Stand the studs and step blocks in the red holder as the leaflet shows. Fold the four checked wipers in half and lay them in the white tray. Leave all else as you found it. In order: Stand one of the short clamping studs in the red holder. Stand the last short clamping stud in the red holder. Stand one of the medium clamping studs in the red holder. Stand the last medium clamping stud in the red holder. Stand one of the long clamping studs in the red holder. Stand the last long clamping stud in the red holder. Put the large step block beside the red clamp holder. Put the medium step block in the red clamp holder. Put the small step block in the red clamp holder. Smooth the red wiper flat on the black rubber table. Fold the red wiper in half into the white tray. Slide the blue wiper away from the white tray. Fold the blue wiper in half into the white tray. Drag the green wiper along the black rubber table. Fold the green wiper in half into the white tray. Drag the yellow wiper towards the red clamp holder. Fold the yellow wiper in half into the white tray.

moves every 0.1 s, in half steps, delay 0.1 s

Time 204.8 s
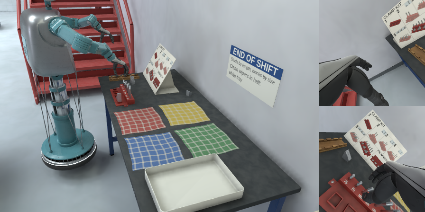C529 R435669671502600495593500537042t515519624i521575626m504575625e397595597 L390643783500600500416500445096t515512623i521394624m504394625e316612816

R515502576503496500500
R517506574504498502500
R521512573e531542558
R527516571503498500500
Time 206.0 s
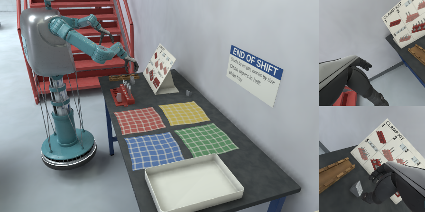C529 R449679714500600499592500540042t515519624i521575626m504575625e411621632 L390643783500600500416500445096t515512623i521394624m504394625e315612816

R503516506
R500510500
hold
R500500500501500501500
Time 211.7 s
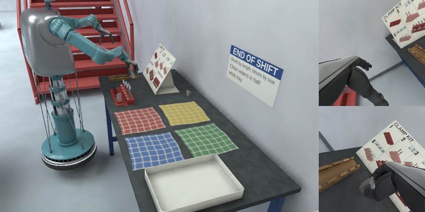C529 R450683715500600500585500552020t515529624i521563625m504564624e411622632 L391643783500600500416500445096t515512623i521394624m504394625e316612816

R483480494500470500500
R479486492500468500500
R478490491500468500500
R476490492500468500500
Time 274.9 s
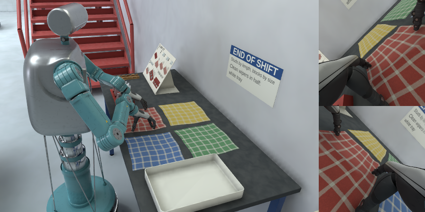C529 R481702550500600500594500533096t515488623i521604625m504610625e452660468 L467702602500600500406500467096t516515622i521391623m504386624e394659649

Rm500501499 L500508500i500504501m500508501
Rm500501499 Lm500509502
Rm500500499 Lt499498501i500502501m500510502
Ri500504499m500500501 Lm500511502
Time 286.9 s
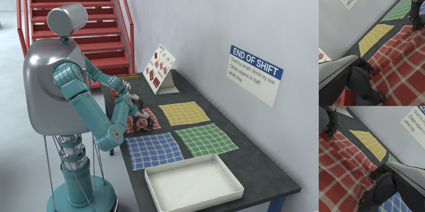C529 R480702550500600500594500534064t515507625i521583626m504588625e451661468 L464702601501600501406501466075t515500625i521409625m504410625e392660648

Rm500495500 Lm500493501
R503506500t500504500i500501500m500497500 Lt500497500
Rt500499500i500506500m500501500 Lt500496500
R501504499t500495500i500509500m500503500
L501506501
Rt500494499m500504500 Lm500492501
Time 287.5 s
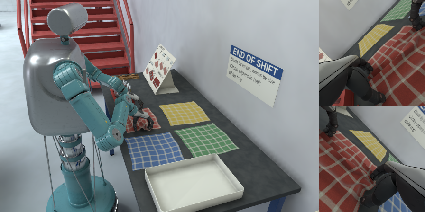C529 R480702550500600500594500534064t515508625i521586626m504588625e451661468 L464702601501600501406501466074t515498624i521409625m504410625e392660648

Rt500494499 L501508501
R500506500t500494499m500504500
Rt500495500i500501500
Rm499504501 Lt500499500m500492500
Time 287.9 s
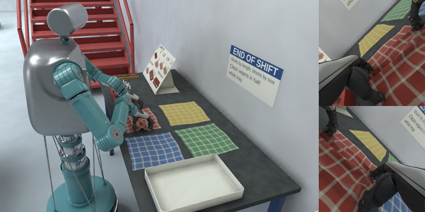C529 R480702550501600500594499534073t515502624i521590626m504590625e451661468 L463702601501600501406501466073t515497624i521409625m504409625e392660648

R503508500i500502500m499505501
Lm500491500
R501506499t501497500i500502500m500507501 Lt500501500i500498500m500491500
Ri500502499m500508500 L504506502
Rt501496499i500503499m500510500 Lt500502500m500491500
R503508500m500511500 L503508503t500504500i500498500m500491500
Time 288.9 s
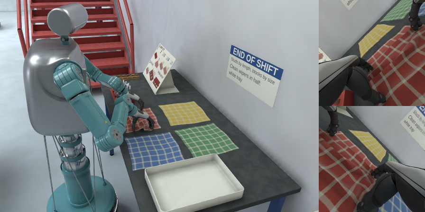C529 R481702550501600500594499534086t515496624i521596625m504598625e451661468 L464702601501600500406501466082t515500625i521405625m504401625e392660648

R503506500t500496500i500502500 L501508501500500500500t500508499i500497500
Rt500494500i500503500m500507500 Lt500507499i500497500m500491500
Rt500493499i500503500 Lt501508498i500496500m500492500
Rt500493498i500503500
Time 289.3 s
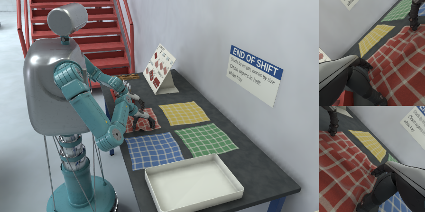C529 R481702550501600500594499534093t515494625i521599625m504605625e451661468 L465702601501600501406501466092t515506625i521401625m504397625e392660648

R500508500500502500500t500492497i500503500m500504499 Lt501507497i500497500m500493499
hold
R501506499500500500500t501495498i500502500 Lt500505498i500498500m500493499
Ri500502500 L503506503499500501500t500500501
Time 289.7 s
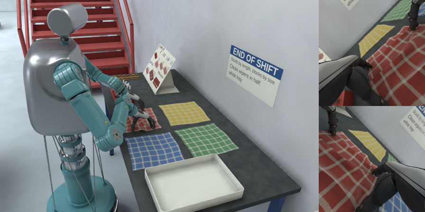C529 R481702550502600501594498533096t515487622i521603625m504606625e451661468 L464702601502600501406502466096t516513622i522397625m504395625e392660648

R504506499t501501500i500501500m501502500 Lt500496502
Rt501500500i500502499m500504500 L503508503499500501500t500497501i500497499m500493499
R503508500t501502500
Rt500503501 Lt500498501
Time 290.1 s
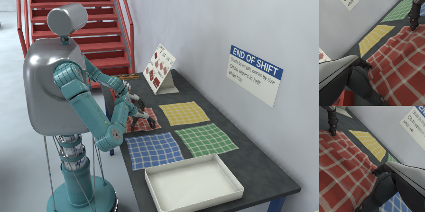C529 R481702550502600501594498533096t516486622i521603625m504606625e451661468 L464702601502600500406502467096t515514622i522396625m504392625e392660649

Rt500505501i500503499m500504500
Rt501507502 Lm500497500
Rt501508503 Lt499497501m500498500
Rt501507502 Lm500499500
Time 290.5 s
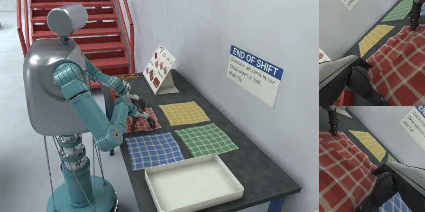C529 R481702550502600501594498533096t516489622i521604625m504607625e450661468 L464702601502600500406502466096t516514623i522394624m504390625e392660649

R506508500t500506501 Lt499496501
Rt500505501m500504501 Lm500501500
Rt500503501
Rt500502500m501504500 Lm500502501
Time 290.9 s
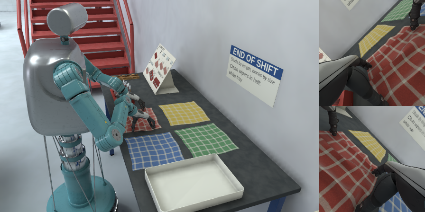C529 R481702550502600501594498533096t516491623i521604625m504606626e451661468 L464702601502600500406502466096t515514622i522394624m504390625e392660649

Lt499495501
Lm500503501
Lt499495501m500503501
Lt500495501m500504501
hold
Lt500495501m500505501
Rt499502500 Lt500495501
Rm500505499 Lt500495501m500506501
Lt500496500
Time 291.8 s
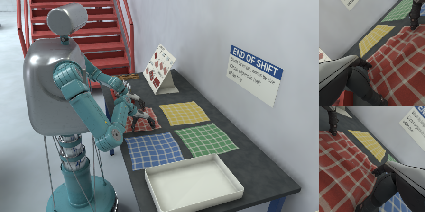C529 R481702550502600501594497533096t516491622i521604625m504606626e450661468 L464702601502600500406502467096t515510623i522394624m504391625e392660649

Lt500498500m500507501
hold
hold
Lm500507501
Lt501498501
hold
hold
Lt501498500m499506501
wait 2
Lt501497501
Rm501505499
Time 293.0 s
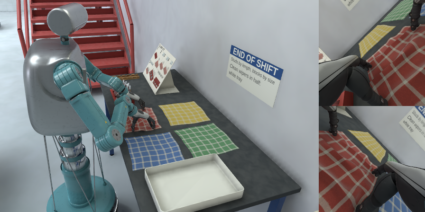C529 R481702550502600501594498533096t516491622i521604625m504607625e450661468 L465702602502600500406502467096t515509623i522394624m504394625e392660649

Lm500505502
hold
Rm501504500
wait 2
Lt501498500
Lm500504500
L500506500498500504500t502498500
L500506500498500507500t501499500
L500504500497500508500
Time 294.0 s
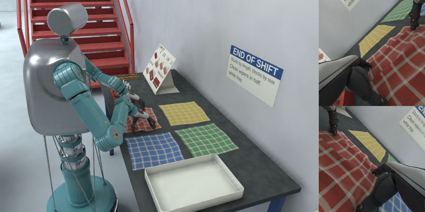C529 R481702550502600501594498533096t516491622i521604625m504607625e450661468 L465702602502600500406502467096t516508623i522394624m504394625e392660649

L500504500498500510500t499503501
L501506501498500510500t499504500
L506506503t499504500m500504501
L510508505m500503501
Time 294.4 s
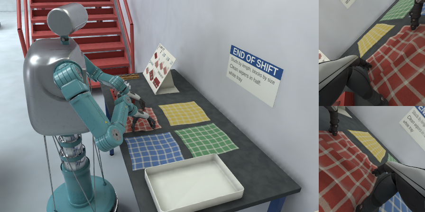C529 R481702550502600501594498533096t516491622i521604625m504607625e450661468 L465702602498600500406498467096t516510623i522394624m504395625e394660648

Rm500504500 L513508505
L514508506m500499501
L517508506m500496501
L517508506m500493500
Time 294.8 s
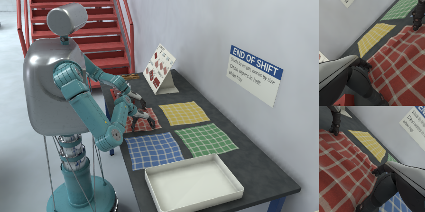C529 R481702550502600501594498533096t516491622i521604625m504607625e450661468 L467701602498600499406498467096t515512623i521396625m504401626e395659648

Rm500503500 L517508506i501498499m500490500
L518508508498500504500m500488499
L518506508i500497499m500487499
L515506505i500496499m500486498
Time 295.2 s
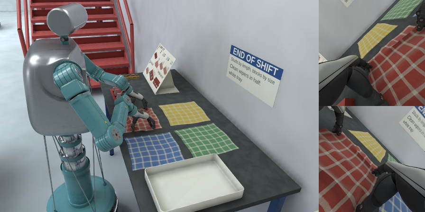C529 R481702550502600501594498533096t516491622i521604625m504607625e450661468 L470701603497600499406497467096t515512623i521397625m504401626e397659648

Rm501503500 Li500497499m500488498
L506506503
hold
hold
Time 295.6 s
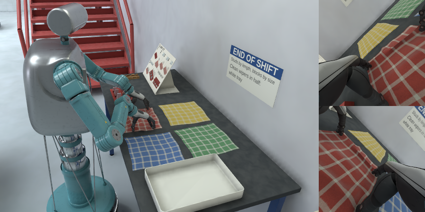C529 R481702550502600501594498533096t516491622i521605625m504606625e451661468 L471701604497600499406496467096t515512623i521394624m504392625e397659647

hold
Lm500496499
hold
Lm500497500
Lm500498500
Rm500503499
Lm500499500
hold
Rt500501501 Lm500499500
Lm499500500
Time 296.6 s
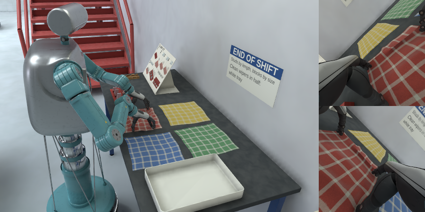C529 R481702550502600501594498533096t516491622i521604625m504607625e451661468 L472701604497600499406496467096t515512623i521394624m504391625e398659648

Rm501503500
hold
Lm500501500
Lm500501501
hold
Rm500503501 Lm500502501
Rt500502500
hold
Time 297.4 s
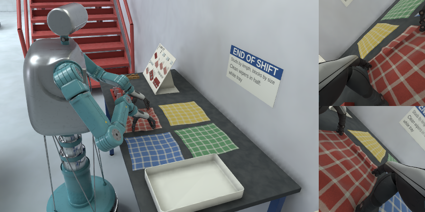C529 R481702550502600501594498533096t516491623i521605625m504606625e451661468 L472701604497600499406497467096t515512623i521394624m504392625e398658648

Lm500502501
Lm500503501
Rt500502501
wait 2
Rm500504499 Lm500503500
Rt500502500
Lm499504500
hold
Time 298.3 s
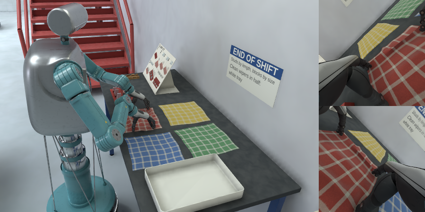C529 R481702550502600501594498533096t516491623i521604625m504606625e451661468 L472701604497600499406497467096t515512623i521394624m504393625e398658648

hold
hold
Lm500504501
hold
Rm501504500
Lm500505502
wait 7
Rm500504500
Lm499505500
hold
hold
hold
Lm500504501
Rm500504499
hold
hold
hold
hold
hold
hold
Rm500504500
hold
hold
hold
hold
hold
Lm500504502
hold
hold
R503506500498502504500 L499504501498500504500m500503501
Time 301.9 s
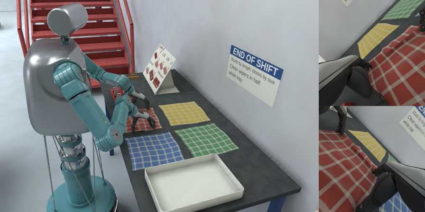C529 R481702550502600501594498533096t516491623i521604625m504607625e451661468 L472701604497600499406497467096t515512623i521394624m504394626e398658648

R503502500498502507500m501503501 L499502501498502504500
R504498499497504508500 L500498500497504506500
R504496499495504513500t500501502i500499501m500500501 L500494500498506507500t500498501i500502501m500504500
R506496500495504513500t500499501i500499500 L500494500t500496501i500503501m500502499
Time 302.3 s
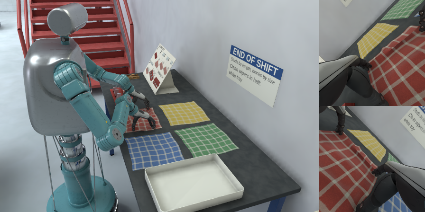C529 R481702550499600500595501532096t516493623i521604625m505607626e451661469 L472701604495600498405495468096t515512623i521394624m504394626e398658648

R504496502497504511500t499500501i500497501m499496500 L500494500498502504500t500498501i500502501
R503498500m499496499 Lt500496501i500504501
Rt500503500i500496500m499498499 L499498499t500490502i500508502m500503500
R503500500m499496499 Lt499497500i500503500m500505500
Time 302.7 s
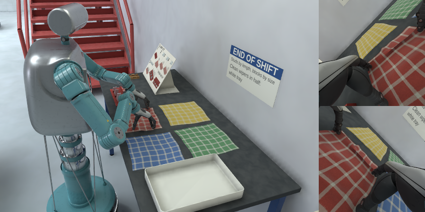C529 R482701550493600498595508530096t515492624i521602625m505604626e453660471 L472700604492600498405492470096t516509624i521397625m504396625e399657649

Rt500504500i500496500m500495500 Lt499497500m500505500
R503500503m500495500 L497502500i500495498m500505500
Rt500503500i500497500m500499500 Lt500497500i500498498m500505500
R501500501t500513501i500491501m500496500 L499500499t500499500i500497499m500501500
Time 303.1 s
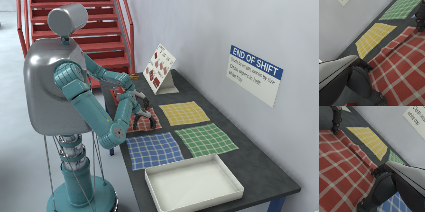C529 R482701550492600498595508529087t515496625i521597626m504599625e453660472 L471700604492600498405492470085t515503625i521405627m504402625e399657649

R501500501t500504500i500497500m500495500 L499500499t500490501i500499500m500503500
R503500503t500502500i500497500 L499500499t500497500i500499499m500504500
Rt500501499i500498499m500495500 L497500500i500505499m500505500
R501498501m500495500 Lt500500499i500508499m500505500
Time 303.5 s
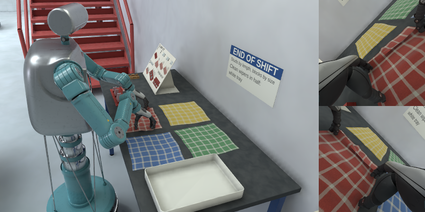C529 R482700551492600498595508529076t515503625i521592626m504594625e453660472 L471700604492600498405492470077t515497625i521404626m504407625e398657649

R501498501t500503500i500496500m500495500 Lt500499499i500509499m500505500
R501500501t500503500i500496500m500495500 L499502499t500497500i500503500m500505500
R501502501t500506500i500495500m500498500 L497502500t500496500i500504500m500505500
R501500501t500516499i500490500m500496500 Lt500495500i500504500m500504500
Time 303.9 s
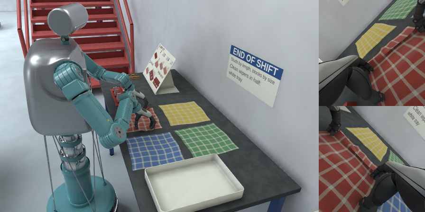C529 R483700551492600498595508529068t515506624i521588625m504589625e453660472 L471700604492600498405492470069t515496624i521412625m504412625e398657649

Rt500503500i500498500m500496500 L497500500
R501500501t500506500i500495500m500495500 Lt500496500i500504500m500504500
Rt500497500i500501500m500496500 Lt500496500i500503500
R501500501t500498500m500497500 Lt500497500m500501500
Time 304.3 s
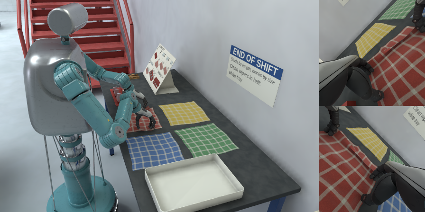C529 R483700551492600498595508529054t515514624i521582625m504584625e453660473 L470700603492600497405492470060t515492624i521416625m504416625e398658649

Ri500501500 Lt501490499i500507499m500503499
Rt500501500i500498500m500498500 Lt500497500i500503500m500502500
R500502500t500503500m500499500 L500502500t500496500i500503500m500503500
R500506500t500508500i500495500m500498500 L500504500t500501500i500499500m500501500
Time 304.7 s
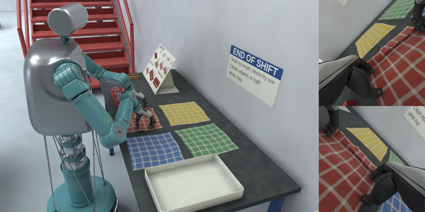C529 R483700551492600498595508529054t515513624i521581625m504581625e454660473 L470700603492600498405492470048t516484624i521422625m504420625e398658649

R500506500t500501500i500499500m500499500 L500506500t500501500i500499500
R500504500t500498500m500499500
L500502500
Rt500498500
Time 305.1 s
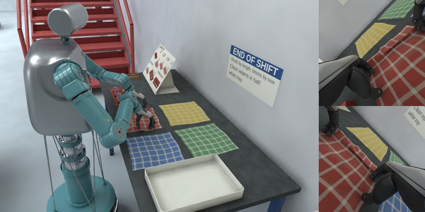C529 R483701551492600498595508529048t515516624i521578625m504580625e453661473 L470701604492600498405492470049t515485624i521421625m504421625e398658649

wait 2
R500502500m500499500 L500502500
R500504500 L500504500
L499506499
R499504499i500501500 L499506499
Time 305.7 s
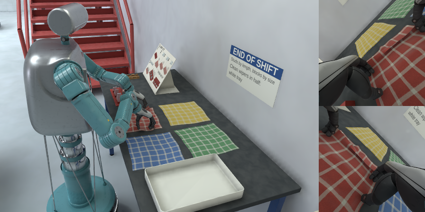C529 R483701551492600498595508529050t515515624i521578625m504580625e453661473 L470701604492600498405492470050t515486624i521421625m504421625e397658649

R499506499 L499508499
Rm499499501
Lm500499501
L496506498
R494506497 L492506497i501499501
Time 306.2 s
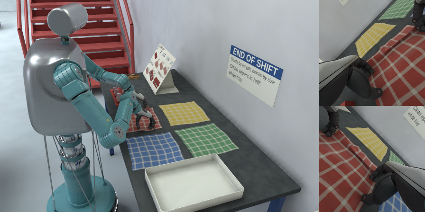C529 R483701552493600498595507530050t515515624i521579625m504579625e453661473 L470701603493600498405493470049t515486624i521421625m504421625e397658648

R487506495 L489506497500502503500
R483506494m500499500 L485506495
R483506494 L483506494
R483506494m501495500 L480506493i501503499
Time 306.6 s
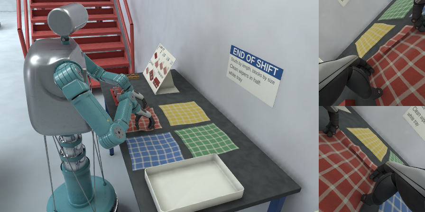C529 R482701551493600498595507530052t515515624i521579625m503583626e453661472 L469701603494600498405493471052t515486624i521418626m504419626e396658649

R483506494m501494500 L482506495i500504499m500502500
R483506494m501494499 L482506495i500504499
R482506495m500493499 L482506495m500504500
R483504494 L483506496i499500500m500505500
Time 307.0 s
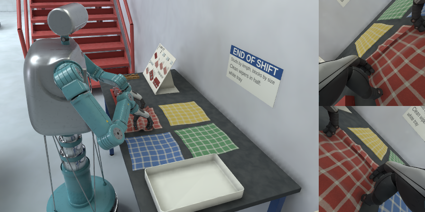C529 R479701550493600498595507530051t515514624i521579625m504581625e451662471 L466701602494600498405493471051t515486624i522421625m504417626e394659649

R487504495 L486506497
R492504497 Lm500506499
Ri500497500m500501500 L493506498m500506499
Ri500496500m500503500 Lm500506499
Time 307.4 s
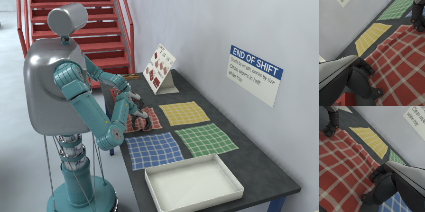C529 R477701550493600498595507529050t515514624i521582625m504576625e450662471 L464701602493600498405493471051t515486624i521421625m504418626e394659649

Ri500495500 Lm500505500
R496504498499500501500i500494500 Li501500500
hold
Ri500494500 Li501500501
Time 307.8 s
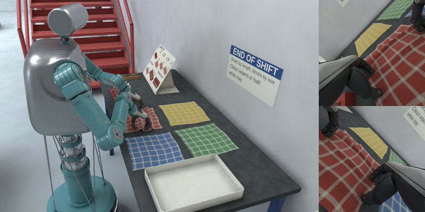C529 R477701550493600498595507529051t515514624i521581626m504578625e450662471 L464701601493600498405493471049t515486624i521421625m504422625e394659649

hold
R499504499i500494499 Lm500503500
Lm500501500
Lm500499500
R500502500 L500504500m500497500
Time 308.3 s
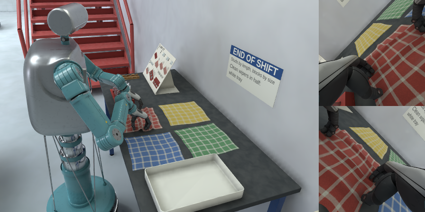C529 R477701549493600498595507529049t515514624i521577625m504579625e450662471 L464701601493600498405493471048t515486624i521421626m504424625e394659649

R504502502i500500501m500501501 L501504501m500497500
R510504502i500503501 L507504502
R514504503i500504501 L511506503i500500499
R515504505i500506500 L515506505
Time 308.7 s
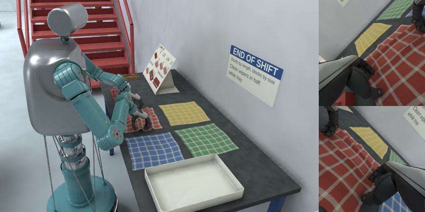C529 R478701550493600498595508529046t515514624i521574625m504577625e451662471 L465701602493600498405493471048t515486624i521423626m504422625e394659649

R517504504i500507500m500504501 L517504506i500496500
R517504504i500507500 L517504506m500497501
R518504505i500506500m500505501 L517504506i500494501m500496501
R518504505i500506500m500506501 L517504506i500493501
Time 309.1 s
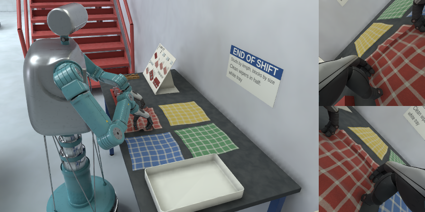C529 R480701550493600497595508529048t515514624i521577625m504577625e452661472 L467701602493600498405492471047t515486624i521424625m504423625e395659649

R518504505i501506501 L517506506m500495501
R517504504 L514506506i500493500
R513504502m500506502 L513506505i500492500
Lm500495501
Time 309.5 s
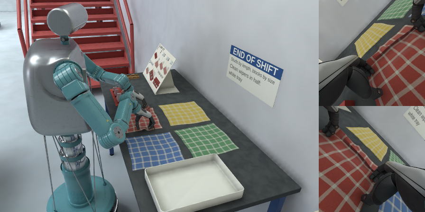C529 R483701551493600498595508529050t515514624i521579625m504579625e453661473 L470701603493600498405492471048t515486624i521423625m504422625e397658648

R506504500
Li500493500
Li500493501
Ri500503500 Lm500495502
Rm499505501
Lm500495501
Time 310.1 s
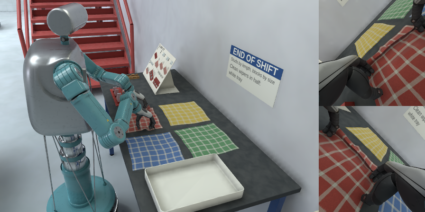C529 R483701552493600498595508529051t515514624i521581626m504579626e453661473 L470701603493600498405493471050t515486624i521420626m504421626e397658648

R506504500i500499500m500502500 L503506503t500499500i500499500m500498500
R506502500m500502500 L503504503
R507498502t500501500m500499500 L506500503t500498500i500501500m500501500
R507494502t500506500i500498500m500498500 L506496503t500494500i500503500m500502500
R507494502t500502500i500497500 L506494503500500500500t500499500i500501500m500501500
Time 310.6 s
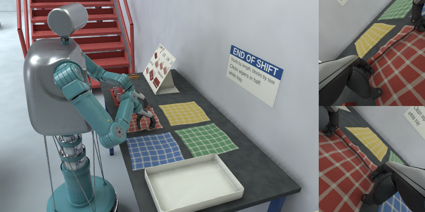C529 R484701552493600497595508529050t515515624i521579626m504579625e453661473 L471701604493600498405492471048t515485624i521421626m504421625e398658648

R506496503501502499500t500505500i500496500 L507494505t500494500i500505500m500502500
R507498505502502496500t501509499i500492499m500496499 L507496505500502497500t500499500i500502500m500502500
R510498505502502496500t500501500i500498500m500499500 L508500503502502496500t500497500i500503500
R511498506502502496500t500505499i500495499m500497499 L508500503502502496500t500491499i500506499m500504500
